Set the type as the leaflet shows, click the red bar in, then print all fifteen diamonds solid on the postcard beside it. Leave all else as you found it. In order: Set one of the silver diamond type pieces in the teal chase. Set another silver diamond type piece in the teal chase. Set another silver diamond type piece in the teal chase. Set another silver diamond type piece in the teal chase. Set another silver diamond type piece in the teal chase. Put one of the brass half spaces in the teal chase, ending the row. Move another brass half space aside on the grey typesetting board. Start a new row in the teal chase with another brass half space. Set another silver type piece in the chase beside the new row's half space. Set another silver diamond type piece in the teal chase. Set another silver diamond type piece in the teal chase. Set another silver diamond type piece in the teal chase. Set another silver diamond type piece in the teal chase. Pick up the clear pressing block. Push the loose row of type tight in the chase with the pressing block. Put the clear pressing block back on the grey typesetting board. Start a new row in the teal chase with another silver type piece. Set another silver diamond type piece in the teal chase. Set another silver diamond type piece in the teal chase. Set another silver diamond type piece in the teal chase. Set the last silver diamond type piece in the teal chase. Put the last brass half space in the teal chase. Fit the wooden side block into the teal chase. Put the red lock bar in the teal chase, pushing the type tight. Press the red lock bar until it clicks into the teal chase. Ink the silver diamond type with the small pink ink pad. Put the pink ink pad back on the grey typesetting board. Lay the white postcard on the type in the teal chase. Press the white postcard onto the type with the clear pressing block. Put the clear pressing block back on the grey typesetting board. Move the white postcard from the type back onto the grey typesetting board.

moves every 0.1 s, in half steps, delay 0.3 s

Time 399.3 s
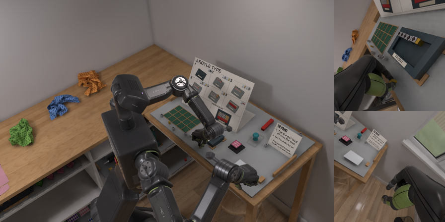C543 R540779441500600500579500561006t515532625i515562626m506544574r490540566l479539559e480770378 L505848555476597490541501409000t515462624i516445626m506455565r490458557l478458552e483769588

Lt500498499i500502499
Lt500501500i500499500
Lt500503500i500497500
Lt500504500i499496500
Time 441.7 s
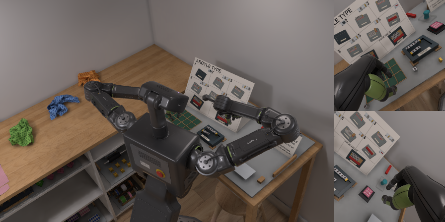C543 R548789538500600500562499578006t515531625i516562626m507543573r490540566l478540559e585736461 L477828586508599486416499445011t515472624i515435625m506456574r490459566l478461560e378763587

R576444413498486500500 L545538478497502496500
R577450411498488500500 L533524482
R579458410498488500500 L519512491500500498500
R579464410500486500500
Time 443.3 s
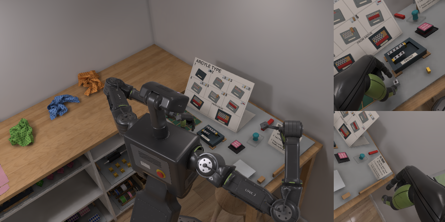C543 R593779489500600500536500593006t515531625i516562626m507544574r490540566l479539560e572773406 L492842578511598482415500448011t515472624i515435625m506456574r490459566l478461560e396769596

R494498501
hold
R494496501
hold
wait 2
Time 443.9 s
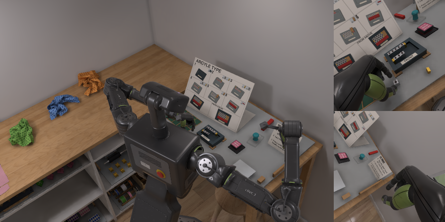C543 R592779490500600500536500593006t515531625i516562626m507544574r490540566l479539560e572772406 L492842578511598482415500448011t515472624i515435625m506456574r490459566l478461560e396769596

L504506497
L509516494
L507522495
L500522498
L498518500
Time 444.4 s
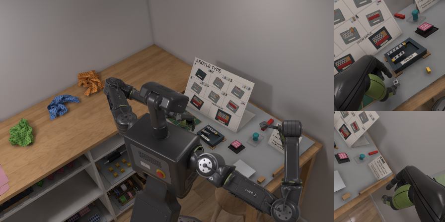C543 R592779490500600500536500593006t515531625i516562626m507544574r490540566l479539560e572772406 L493843578511598482415500448011t515472624i515435625m506456574r490459566l478461560e398770597

L498514500
L498508500
L498504498
hold
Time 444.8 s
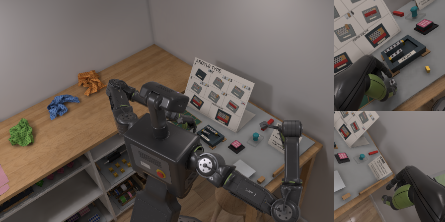C543 R592779490500600500536500593006t515531625i516562626m507544574r490540566l479539560e572772406 L494847578511598482415500448011t515472624i515435625m506456574r490459566l478461560e399773597

hold
Lt500495500i500504500
hold
Li500505500
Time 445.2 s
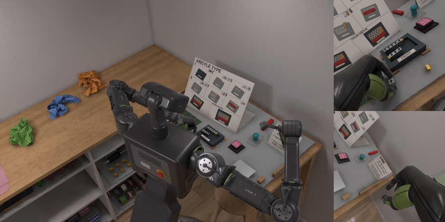C543 R592779490500600500536500593006t515531625i516562626m507544574r490540566l479539560e572772406 L494849578511598482415500448011t515472624i515435625m506456574r490459566l478461560e399774597

Lt500496500i500505500
Lt500496500i500505500
Li501505500
Lt500499499i500503499
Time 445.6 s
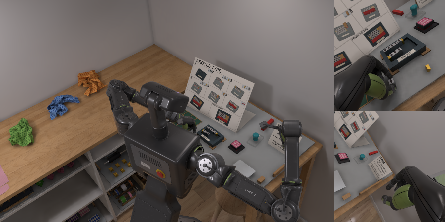C543 R592779490500600500536500593006t515531625i516562626m507544574r490540566l479539560e572772406 L494849578511598482415500448004t515467624i516440626m506456574r490459566l478461560e399773597

Lt500495498i501507497m500500498r500500499l501500498
Lt501493498i501507497m500500497r500500497
Lt501492498m500500497l501500497
Lm500500497r500500497
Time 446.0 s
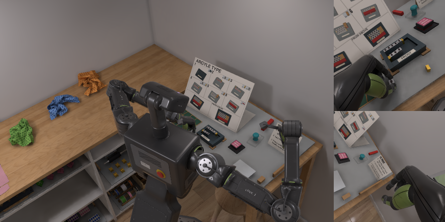C543 R592779490500600500536500593006t515531625i516562626m507544574r490540566l479539560e572772406 L494848578511598482415500448002t515466624i516442626m506456574r490459566l478461560e399773597

Lm500500497r500500497l501500497
Lm500500497
L498494500m500500497r500500497l500500498
L498480500
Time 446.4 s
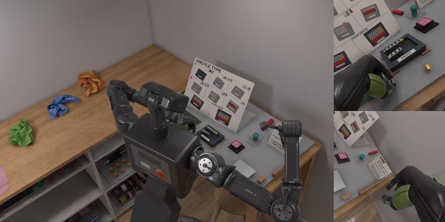C543 R592779490500600500536500593006t515531625i516562626m507544574r490540566l479539560e572772406 L494849578511598482415500448001t515466624i516443625m506456570r490460562l479461556e399773597

L502462498m500500497r500499498l500499498
R498498498 L523454492500496500500
L548454485500492500500
L567460480500490502500m500500498r500499499l500499499e585486519
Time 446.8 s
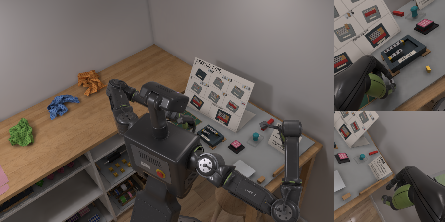C543 R592779490500600500536500593006t515531625i516562626m507544574r490540566l479539560e572772406 L494845578511598482415500448001t515466624i516443625m507456567r490459559l479461554e399771597

L576468480500488502500e595488517
L572480481500488500500e591496510
L560492483500490500500e578502504
L547498487500492498500
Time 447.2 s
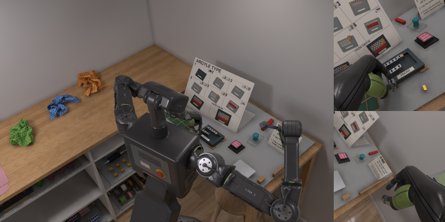C543 R592779490500600500536500593006t515531625i516562626m507544574r490540566l479539560e572772406 L505837574511598483418500443001t515466624i516443625m507456565r490458558l478459553e409769600

L531508490500494498500
L515506495
hold
hold
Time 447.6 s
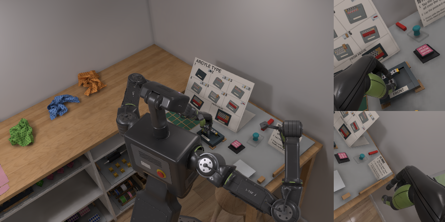C543 R592779490500600500536500593006t515531625i516562626m507544574r490540566l479539560e572772406 L518836571513598483422499437001t515466624i516443625m507456564r490458558l478459552e426769601

hold
L500508498500496500500
L501520496500492500500
L502526498
L498526500
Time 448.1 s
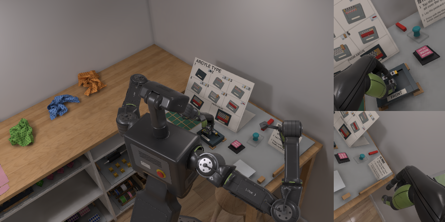C543 R592779490500600500536500593006t515531625i516562626m507544574r490540566l479539560e572772406 L520837571513598483423500437001t515466624i516443625m507456564r490458558l478459552e429771601

L496518501
L496510501
L494504503500498500500
L492502503
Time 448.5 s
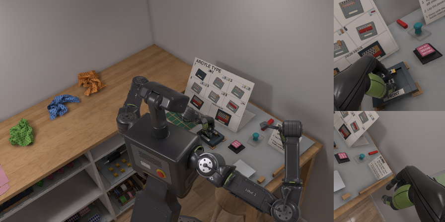C543 R592779490500600500536500593006t515531625i516562626m507544574r490540566l479539560e572772406 L520842571513598484425499434001t515466624i516443625m507456564r490458558l478459552e431774600

L494500503
Lt501495499i500505499
Lt500498500i500502500
Lt500501500i500499500
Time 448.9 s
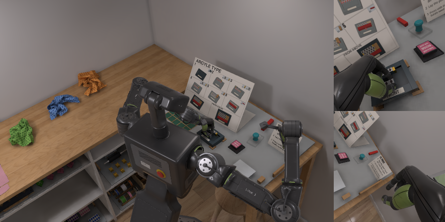C543 R592779490500600500536500593006t515531625i516562626m507544574r490540566l479539560e572772406 L519844571514598484425499433001t515466624i516443625m507456564r490458558l478459552e430775600

Lt500502500i500498500
Li500499499
hold
hold
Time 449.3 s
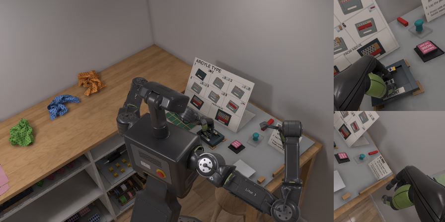C543 R592779490500600500536500593006t515531625i516562626m507544574r490540566l479539560e572772406 L519844571514598484425499433003t515467624i516441626m507456564r490458558l478459552e430775600

Lt500499500
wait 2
L492480501502498500500
L485464507502494500500t500504500i499495501m500500501r500500501l500500501
L469466520502478502500t500505500i499494501m500500502r500500503l501502503
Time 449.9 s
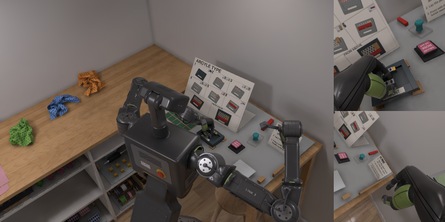C543 R592779490500600500536500593006t515531625i516562626m507544574r490540566l479539560e572772406 L519844571514598484425499433004t515467624i516441625m507456564r490458558l478459552e430775600

L453480533503458504500m500501507r500501504
L438488542503446506500l501502503
L431490545503442506500m500500504r500500502l500501503
L428492550503438506500m500500502r500500502l500500502e482496499
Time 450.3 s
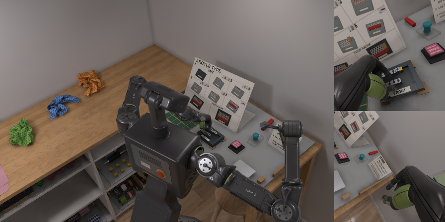C543 R592779490500600500536500593006t515531625i516562626m507544574r490540566l479539560e572772406 L514838576515598488437500422010t515471624i515435626m507456567r490459560l479461555e426773601

L426496552501438508500m499500502l500500502e482496499
L424498552501438508500r500500502e478496500
L424498552501438508500m500500502r500500502l500500502e477502498
L423498555501438508500m500500502e475504496
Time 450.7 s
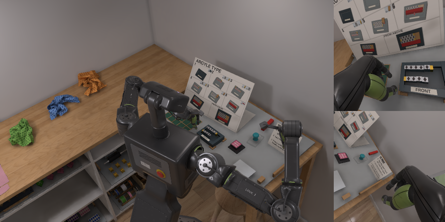C543 R592779490500600500536500593006t515531625i516562626m507544574r490540566l479539560e572772406 L499837586514599496477499403011t515472624i515434626m507457572r490459563l479461558e421772601

L425502554499438506500r500500502e469504498
L425504556497438507500r500501501e471500497
L425504554498438509500
L425504554497438507500
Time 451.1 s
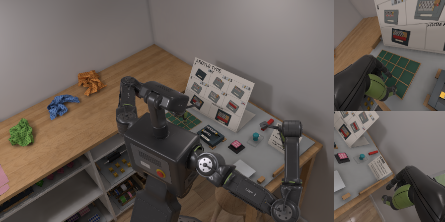C543 R592779490500600500536500593006t515531625i516562626m507544574r490540566l479539560e572772405 L485836597511599502517500401011t515472624i515434626m506457574r490459565l479461559e416773601

L426508552497440507500
L430508551497442505500e477490496
L436508548497444505500e487480498
L444508541497450505500e492480499
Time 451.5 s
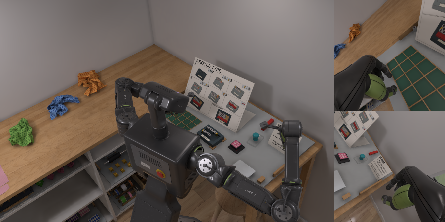C543 R592779490500600500536500593006t515531625i516562626m507544574r490540566l479539560e572772406 L467838610504600503564499423011t515472624i515434626m506457574r490460566l479461560e408773599

L453508533496458503500e494488499
L462506525496468503500
L469504522498476500500
L482504511498488500500
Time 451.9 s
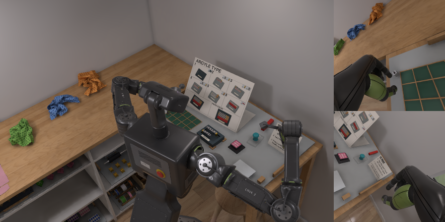C543 R592779490500600500536500593006t515531625i516562626m507544574r490540566l479539560e572772406 L455840619501600501587500452011t515472624i515434626m506457574r490460566l479461560e405770599

L492502503500496500500
hold
L500498498
hold
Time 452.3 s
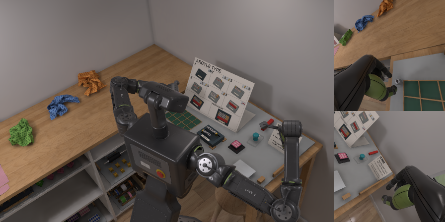C543 R592779490500600500536500593006t515531625i516562626m507544574r490540566l479539560e572772406 L451841622500600500592500462011t515472624i515434626m506457574r490460566l479461560e404770599

hold
L497506507500498500500
L496516511500496500500
L496522509500496500500
L496524503500496500500
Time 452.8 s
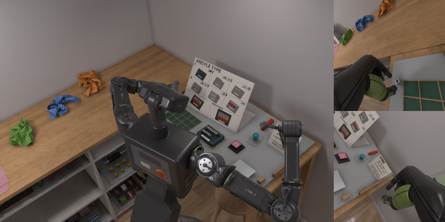C543 R592779490500600500536500593006t515531625i516562626m507544574r490540566l479539560e572772406 L451841622500600500592500462011t515472624i515434626m506457574r490460566l479461560e404770599

L498520498
L500514498
L498508498
L498504500
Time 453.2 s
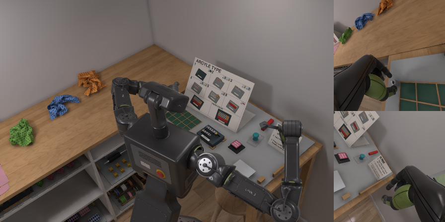C543 R592779490500600500536500593006t515531625i516562626m507544574r490540566l479539560e572772406 L450846624500600500594500465011t515472624i515434626m506457574r490460566l479461560e405772599

hold
hold
L498498498t500495500i501507500
hold
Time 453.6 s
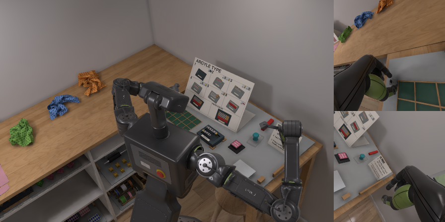C543 R592779490500600500536500593006t515531625i516562626m507544574r490540566l479539560e572772406 L450848624500600500594500465011t515472624i515434626m506457574r490460566l479461560e406773599

Lt500495500i501507500
Lt500495500i500507500
Lt500496500i500507500
Lt500499500i500504499
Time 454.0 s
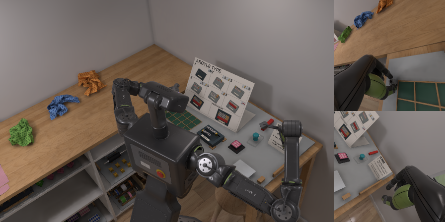C543 R592779490500600500536500593006t515531625i516562626m507544574r490540566l479539560e572772406 L450848624500600500594500465003t515467624i516441626m506457574r490460566l479461560e406773599

Lt501495498i502508497m500500499r500500499l500499499
Lt501492497i502509496m500500497r500500497l501500497
Lt501490497i501505497l501500497
Lt501491497m500500497r500500497l501499497
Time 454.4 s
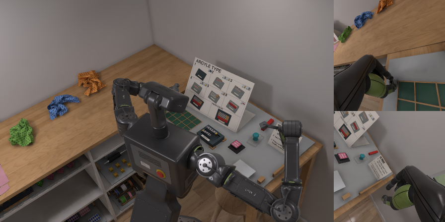C543 R592779490500600500536500593006t515531625i516562626m507544574r490540566l479539560e572772406 L450848624500600500594500465002t515468625i516444627m506457574r490460566l479461560e406773599

Lt501492498i501507497m500500497r500500497l501500497
hold
Lm500500497r500500497l500500498
L498494498
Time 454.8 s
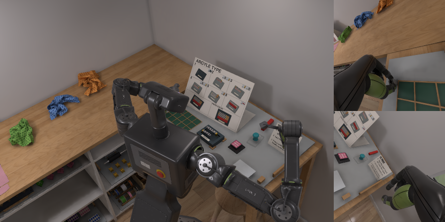C543 R592779490500600500536500593006t515531625i516562626m507544574r490540566l479539560e572772406 L450848624500600500594500465001t515466624i516443626m506457570r491460562l479460555e406773599

L502478498500502500500m500500497r499499498l500499499
L509462492500506500500
L526464477500524500500
L546474461500544500500m500499498r500499499l500499499
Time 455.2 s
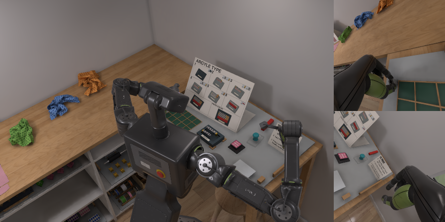C543 R592779490500600500536500593006t515531625i516562626m507544574r490540566l479539560e572772406 L451847624500600500593500464001t515466624i516443626m506457567r490460559l479460553e405772599

L560482448500556500500
L567482443500560500500
L571484442500562500500
L573484442500564498500
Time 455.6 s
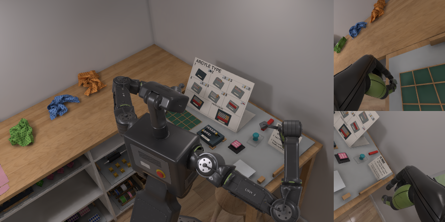C543 R592779490500600500536500593006t515531625i516562626m507544574r490540566l479539560e572772406 L460841616500600500580500440002t515466624i516443626m506456565r490459558l479459552e408770600

L572486440500564498500e544482506
L574486440500564500500e552482505
L574488438500562500500
L574488438500564498500
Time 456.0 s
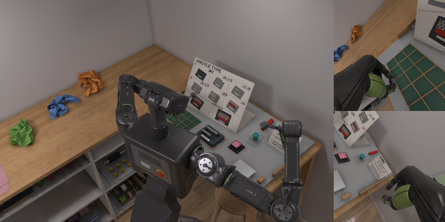C543 R592779490500600500536500593006t515531625i516562626m507544574r490540566l479539560e572773406 L476838604500600500544500410002t515466624i516443626m506455564r490459558l479459552e417768601

L572490440500564498500
L574492440500564498500
L574494440500562498500
L572494440500562498500
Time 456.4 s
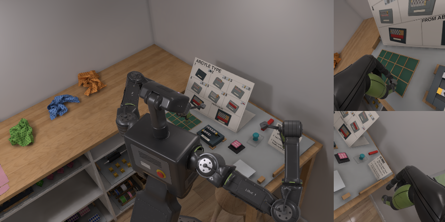C543 R592779490500600500536500593006t515531625i516562626m507544574r490540566l479539560e572773406 L493836591500600500498500400002t515466624i516443626m506455564r490459558l479459552e428765601

L569496445500562498500
L564500448500560498500
L555502455498552498500
L544502463498544498500
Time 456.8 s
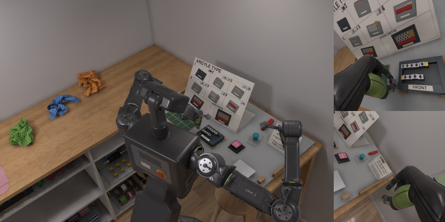C543 R592779490500600500536500593006t515531625i516562626m507544574r490540566l479539560e572773406 L509835578500600500452500412002t515466624i516443626m506455564r490459558l479459552e438764600

L535504471500534498500
L526506477500524498500
L514502487500512500500
L503498495
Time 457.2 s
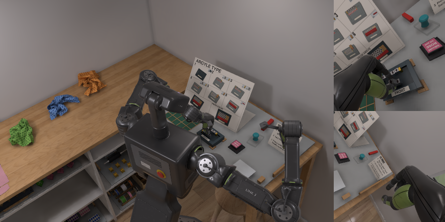C543 R592779490500600500536500593006t515531625i516562626m507544574r490540566l479539560e572772406 L519836570500600500428500431002t515466624i516443626m506455564r490459558l479459552e442764599

L498498500500500498500
L496498501
hold
L498500498
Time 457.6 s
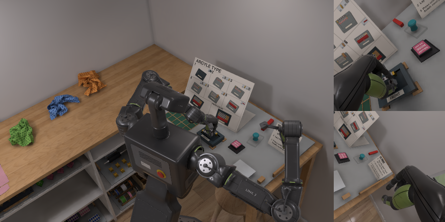C543 R592779490500600500536500593006t515531625i516562626m507544574r490540566l479539560e572772406 L522837568500600500422500437002t515466624i516443626m506455564r490459558l479459552e445764598

L500508498500494500500
L502516498500492500500
L500524500500494500500
L498526500
